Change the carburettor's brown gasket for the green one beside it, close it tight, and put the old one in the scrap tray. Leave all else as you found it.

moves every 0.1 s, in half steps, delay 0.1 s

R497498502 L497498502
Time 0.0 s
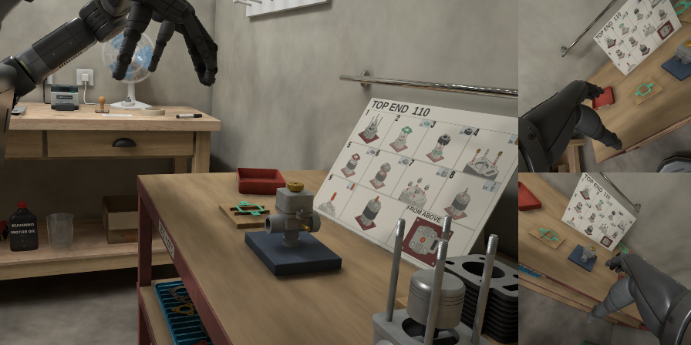C513 R467509418500600500595500531096t515488623i521606624m504606625r487607622l472604602e411515364 L458509511500600500405500468096t515512623i521394624m504394625r487393622l472396602e398482571

B500497499
B501491498
B502482495
B504472493
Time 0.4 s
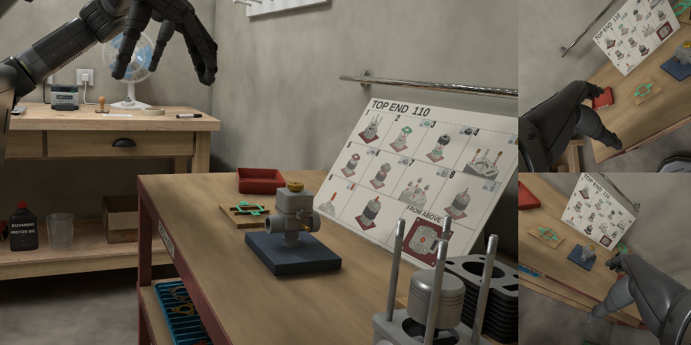C513 R467509416500600500595500531096t515488623i521606624m504606625r487607622l472604602e411515363 L458509509500600500405500469096t515512623i521394624m504394625r487393622l472396602e399482569

B505463490
B505456489
R499498496 L499498496 B506450487
B506446486
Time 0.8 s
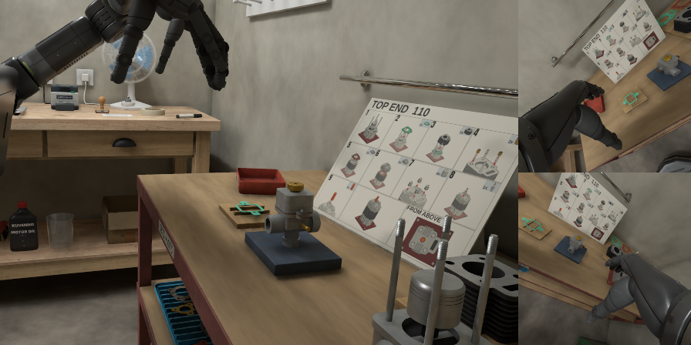C513 R472510396500600500596500528096t515488623i521606624m504606625r487607622l472604602e414515347 L467509490500600500404500472096t515512623i521394624m504394625r487393622l472396602e407482554

B507443485
B507441485
B507441485
B506442485
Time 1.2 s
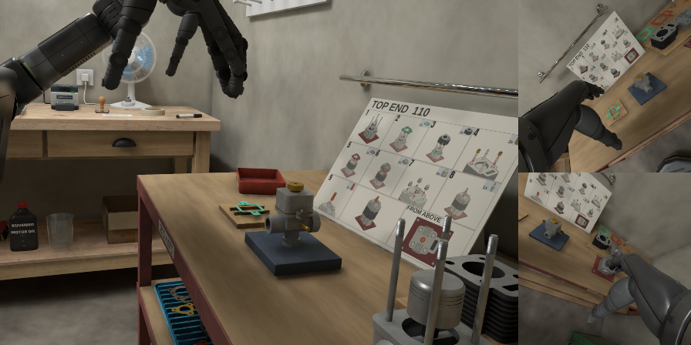C513 R479510367500600500597500524096t515488623i521606624m504606625r487607622l472604602e418515322 L477509461500600500403500476096t515512623i521394624m504394625r487393622l472396602e421482529

B506445485
B506449486
B506453488
B505461490
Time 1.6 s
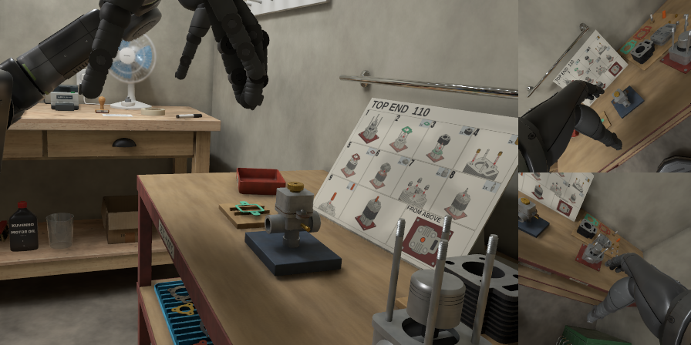C513 R483509340500600500598500520096t515488623i521606624m504606625r487607622l472604602e421515297 L486509433500600500402500480096t515512623i521394624m504394625r487393622l472396602e433482504

B504468492
B502478494
B501487497
hold
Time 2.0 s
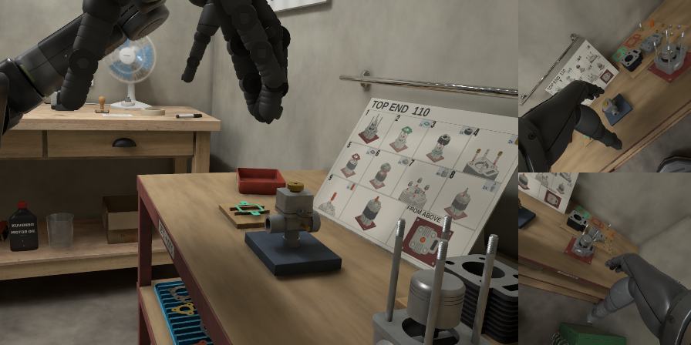C513 R485510325500600501598500517096t515488623i521606624m504606625r487607622l472604602e423515282 L490509419500600500402500482096t515512623i521394624m504394625r487393622l472396602e439482489

hold
hold
hold
hold
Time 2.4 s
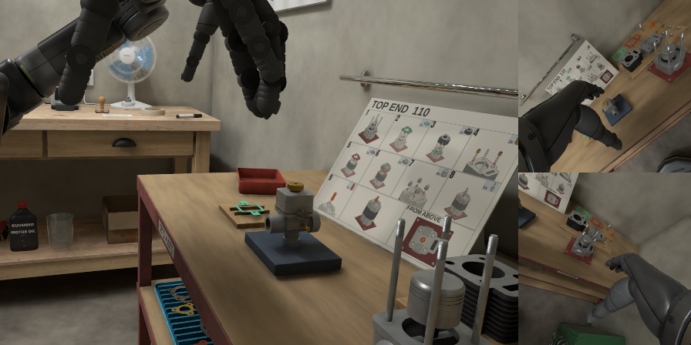C513 R485509326500600500598500517096t515488623i521606624m504606625r487607622l472604602e423515281 L490509420500600500402500482096t515512623i521394624m504394625r487393622l472396602e439482488

hold
hold
hold
hold
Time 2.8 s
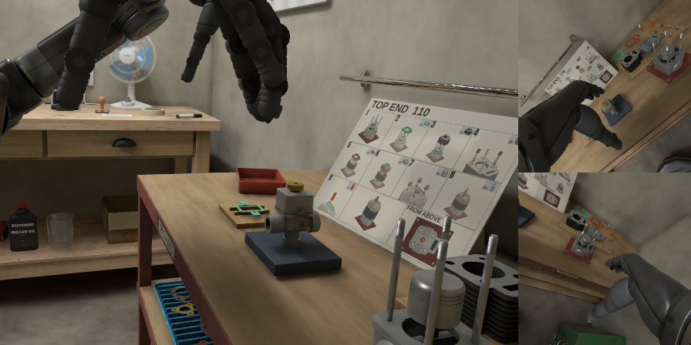C513 R485509325500600500599500517096t515488623i521606624m504606625r487607622l472604602e422515281 L490509419500600500402500482096t515512623i521394624m504394625r487393622l472396602e439482487

hold
Ri501500500r500487501l500497502
R497498500i502500500m501500500r500460494l502476507
Ri502500500m502500500r502440468l506444494
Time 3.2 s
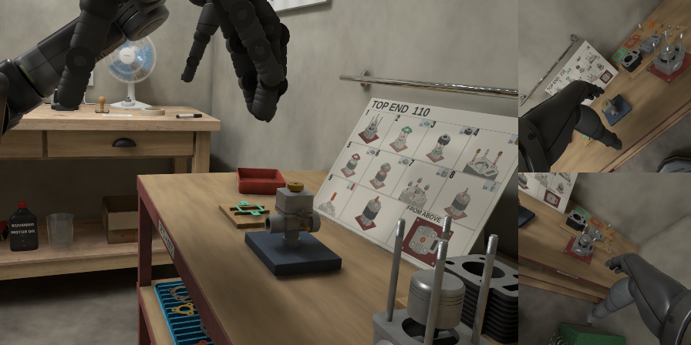C513 R485509325500600500598500517096t515488623i522605624m504606625r487589622l472597606e422515281 L490509419500600500402500482096t515512623i521394624m504394625r487393622l472396602e439482487

Rm502500500r503450451l507440465
Rr503477455l504464454
Rl501492468
Rl500501486
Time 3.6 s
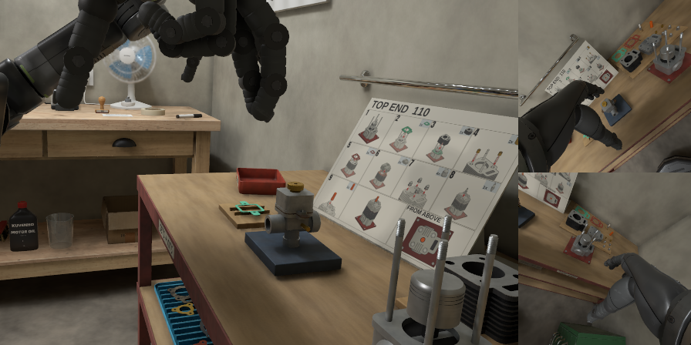C513 R485509325500600500598500517096t515488623i523606624m506606625r490540572l478538568e422515281 L490509419500600500402500482096t515512623i521394624m504394625r487393622l472396602e439482487

Rr500500497l501501494
Lm500503500
Li498500500m500520498r500513502l500503502
Li496500500m500547483r500540494l502524507
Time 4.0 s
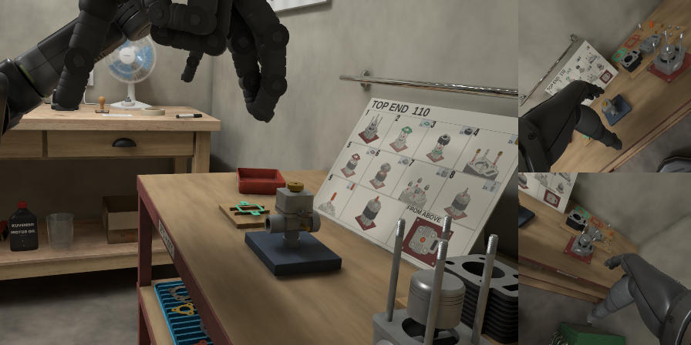C513 R485510325500600500598500517096t515488623i523606624m506606625r490540567l479539560e422515281 L490509419500600500402500482096t515512623i521394624m504396625r487394622l472396602e439482487

Li495500500m502555459r502561468l506556494
Lm502538455r503550450l507560465
Li498500500m502514468r502523457l504536454
Lr501504479l501508468
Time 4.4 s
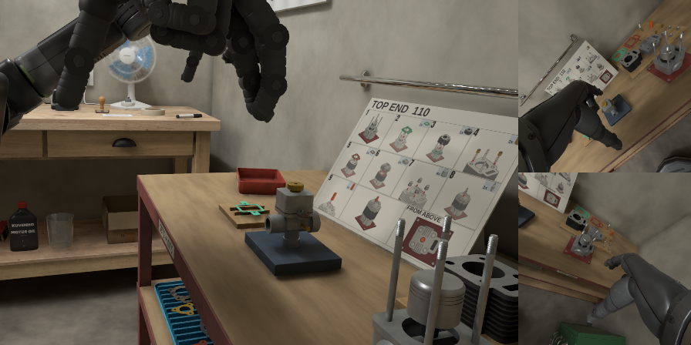C513 R485510325500600500598500517096t515488623i523606624m506606625r490540566l479539559e422515281 L490509419500600500402500482072t515512623i516396624m506455582r490459582l478460583e439482487

Lr500500494l500499486
Rt500501500i500497501m500499500 Lt500499500i500501500r500500495l501499494
R502500519500502500500t500506501i500490501m500493500 L503508513496498498500t500494502i500507502
R509504541500506500500t500512501i500486501m500488500 L510522533490496497500t500489501i500512501
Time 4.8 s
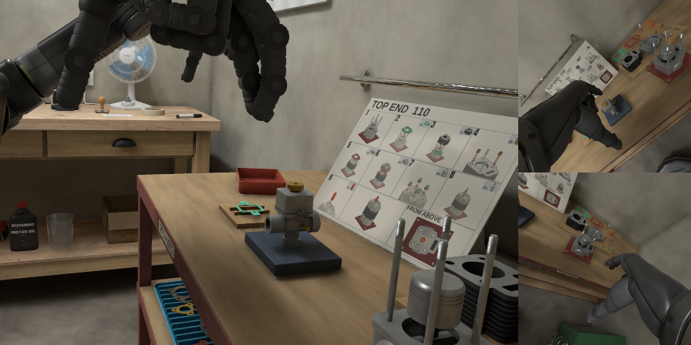C513 R485510325500600500599500517096t515488623i523604625m506606625r490540566l479539559e422515281 L490509419500600500402500482071t515511623i515396624m506456574r490460568l479461560e439482487

R517510571500510500500t500514501i501488500m500488500 L520538558482496496500t500486500i500515497
R523514591500512500500t500512500i501489500m500488500 L526548576475494494500t500489498i500511494
R526518602500514500500t500511500i500489500m500488500 L528556585471492492500t500491493i500505496
R524518600500516500500t500513500i500489500m500488500e545452538 L527558583471492492500t500495493i500503494
